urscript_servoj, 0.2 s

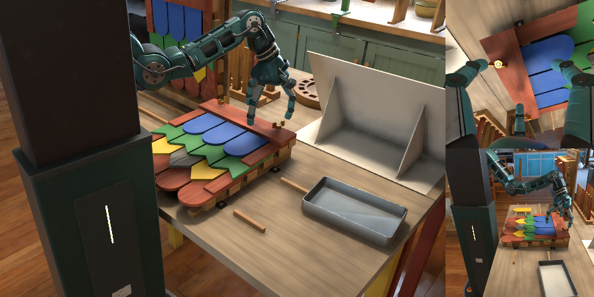R joints 107 37 78 -13 -83 -159, -95 -501 136, 6 8 -100, 65 76 9, 121, tips 0 -69 153, 60 34 153, -60 34 153. Torso joints 731. Base. Camera -799 214 633, 66 -54 -53, -63 -78 1
servoj([1.8682, 0.6475, 1.3578, -0.2339, -1.4460, -2.7733])
rq_move(46)
set_thumb([0.000, -0.069, 0.153])
set_index([0.060, 0.034, 0.153])
set_middle([-0.060, 0.034, 0.153])
set_torso([0.731])
set_base([0.000, 0.000, 0.0000])

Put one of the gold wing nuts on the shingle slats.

servoj([1.8687, 0.7080, 1.2096, -0.3218, -1.3216, -2.6568])
rq_move(72)
set_thumb([0.000, -0.064, 0.153])
set_index([0.051, 0.029, 0.153])
set_middle([-0.051, 0.029, 0.153])
set_base([0.000, 0.000, 0.0002])
